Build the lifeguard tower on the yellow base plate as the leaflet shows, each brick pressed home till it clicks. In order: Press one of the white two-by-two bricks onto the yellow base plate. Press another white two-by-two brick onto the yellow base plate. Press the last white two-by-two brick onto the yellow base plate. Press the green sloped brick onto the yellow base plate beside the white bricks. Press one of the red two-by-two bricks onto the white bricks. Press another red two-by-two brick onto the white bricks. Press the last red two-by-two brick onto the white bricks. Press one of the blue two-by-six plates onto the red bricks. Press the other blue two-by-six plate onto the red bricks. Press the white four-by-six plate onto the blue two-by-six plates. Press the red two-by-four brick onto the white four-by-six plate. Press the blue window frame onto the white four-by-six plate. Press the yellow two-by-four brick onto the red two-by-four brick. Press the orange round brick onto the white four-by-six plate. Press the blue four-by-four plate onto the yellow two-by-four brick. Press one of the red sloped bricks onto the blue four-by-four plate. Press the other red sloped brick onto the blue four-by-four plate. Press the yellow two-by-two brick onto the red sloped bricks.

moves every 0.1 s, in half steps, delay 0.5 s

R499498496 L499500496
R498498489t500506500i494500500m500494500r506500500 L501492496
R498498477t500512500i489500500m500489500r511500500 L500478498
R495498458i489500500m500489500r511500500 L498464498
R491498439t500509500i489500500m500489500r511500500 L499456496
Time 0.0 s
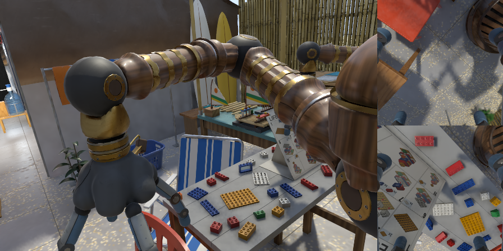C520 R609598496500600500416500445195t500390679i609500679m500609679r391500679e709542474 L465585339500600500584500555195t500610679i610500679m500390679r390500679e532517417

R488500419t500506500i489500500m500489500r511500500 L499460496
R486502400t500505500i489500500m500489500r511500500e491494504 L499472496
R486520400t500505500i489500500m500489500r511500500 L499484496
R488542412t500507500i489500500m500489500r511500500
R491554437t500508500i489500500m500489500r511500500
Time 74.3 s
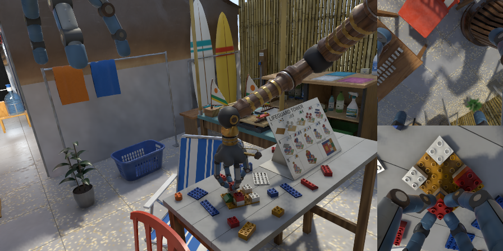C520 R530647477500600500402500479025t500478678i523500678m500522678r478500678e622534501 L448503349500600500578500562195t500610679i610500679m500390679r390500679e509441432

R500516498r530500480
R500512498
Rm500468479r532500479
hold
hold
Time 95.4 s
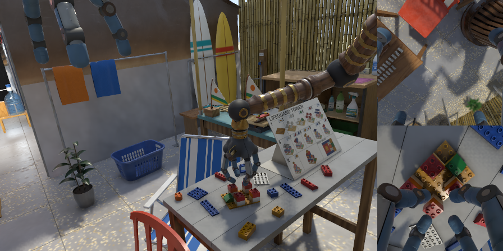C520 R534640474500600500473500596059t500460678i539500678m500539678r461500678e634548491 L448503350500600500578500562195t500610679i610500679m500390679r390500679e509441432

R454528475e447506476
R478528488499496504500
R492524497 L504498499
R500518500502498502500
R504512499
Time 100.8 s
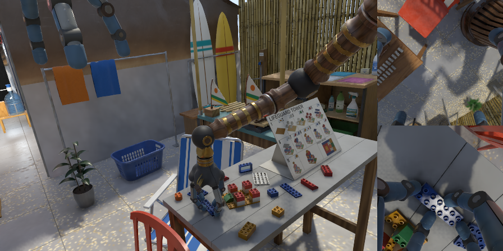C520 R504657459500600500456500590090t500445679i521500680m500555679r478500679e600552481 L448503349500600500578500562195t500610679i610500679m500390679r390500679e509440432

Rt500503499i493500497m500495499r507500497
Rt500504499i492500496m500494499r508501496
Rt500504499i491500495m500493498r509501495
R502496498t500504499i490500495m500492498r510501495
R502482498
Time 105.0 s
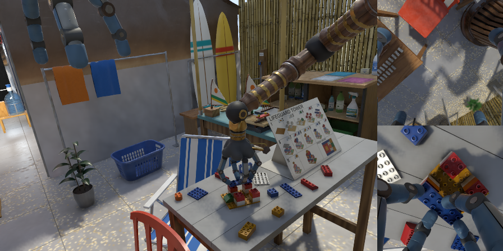C520 R537643478500600500403500477076t500452677i517499678m500548678r481499678e625525506 L448503349500600500578500562195t500610679i610500679m500390679r390500679e509441432

R502522498
hold
hold
hold
R502508498t500506499i487501493m500490497r513501493
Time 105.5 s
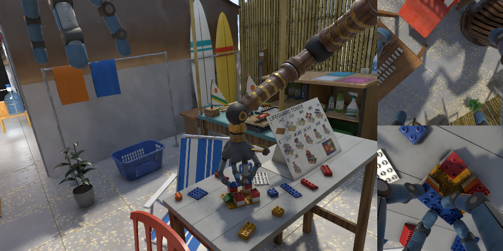C520 R537645478500600500403500477076t500452677i517499678m500548677r481499678e625525506 L448503349500600500578500562195t500610679i610500679m500390679r390500679e509440432

R500498498t500509497i483501489m500485495r517501490
R500496498t500505499i495501495m500490497r505501495
R501494496t500498500i519501500m500499500r482501500
R503488496t500493502i535501502m500506502r468501502
R503482496t500492502i537501503m500508502r466501504
R501476496i525500502r476500502
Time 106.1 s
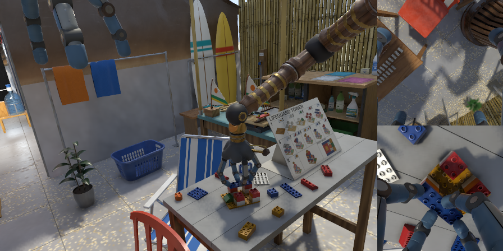C520 R537645478500600500403500477076t500452677i518499678m500548677r481499678e625525506 L448503349500600500578500562195t500610679i610500679m500390679r390500679e509441432

R505474495498500500500t500502500i507500500m500500501r492500500
R525480484496504499500t500498500i505500500m500503500r493500500e519488508
R550488469494510499500t500492500i509500500m500508500r490500500
R574492452490518498500t500485500i515500500m500514499r484500500
R589494445486524497500t500483500i518500500m500518500r482500500
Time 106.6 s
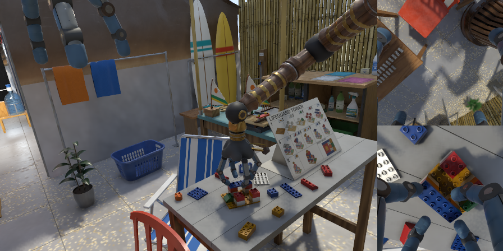C520 R537642478500600500403500477087t500446679i549500679m500553679r453500679e625523506 L448503349500600500578500562195t500610679i610500679m500390679r390500679e509440432

R594498442484526499500t500482500i519500500m500519500r481500500e594512487
R596500440484526499500t500482500i519500500m500519500r481500500
R596502442484526499500t500482500i519500500m500519500r481500500
R590504443484526499500t500484499i519500499m500519499r481500499
R576506451488520500500t500482499i519500499m500519499r481500499
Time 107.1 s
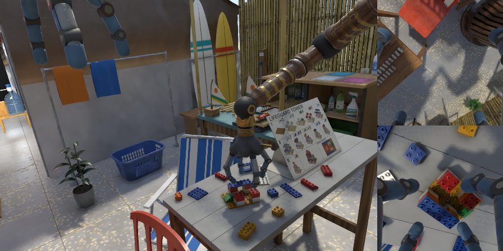C520 R550638470501600494401500487108t500436679i563500679m500563679r437500679e641524506 L448503349500600500578500562195t500610679i610500679m500390679r390500679e509440432

R560506460492514501500t500484500i518500499m500518499r481500499
R542508471494510499500t500487501i515500500m500515500r485500500
R528512483496506499500t500493501r491500500
R512512490t500495500
R505512495t500496499
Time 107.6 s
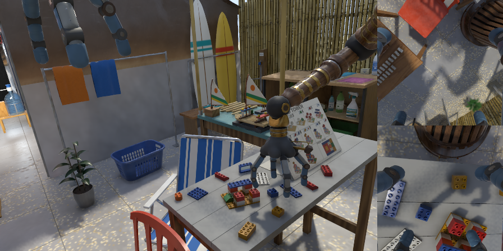C520 R575639455497598480401499512163t500409679i592500679m500592679r409500679e669527499 L448503349500600500578500562195t500610679i610500679m500390679r390500679e509441432

R500510498t500498499
R500506498
hold
hold
hold
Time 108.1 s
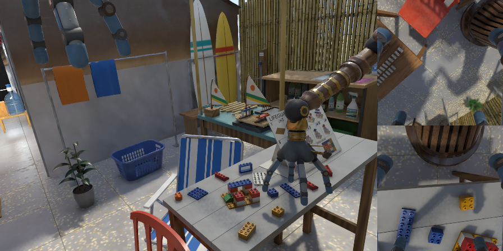C520 R584642450495597477402499519195t500391679i610500679m500610679r390500679e677528495 L448503349500600500578500562195t500610679i610500679m500390679r390500679e509441432

R498504498
R498510498
R500516498
R500522498
R500520498
R500516498
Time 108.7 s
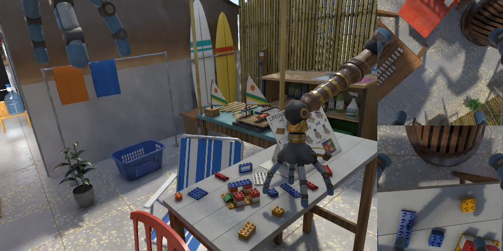C520 R584643450495597477402499519195t500390678i610500679m500610679r390500679e676529495 L448503349500600500578500562195t500610679i610500679m500390679r390500679e509441432

R499508496500500500500
R499504494
R498500489
R497500485
R496500475
